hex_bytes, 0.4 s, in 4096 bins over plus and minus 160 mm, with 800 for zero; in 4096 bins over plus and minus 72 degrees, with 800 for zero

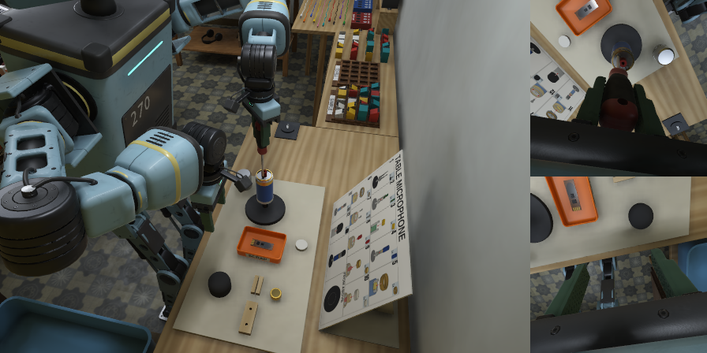R -126 637 515, 0 100 -1, -22 -1 -98, 74. L -19 568 707, 0 100 0, -48 0 88, 31. Base. Camera 889, -1 71 70, 100 2 0

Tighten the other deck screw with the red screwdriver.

80080080080080080052D7F58167E17FC804D4FFFF800800800
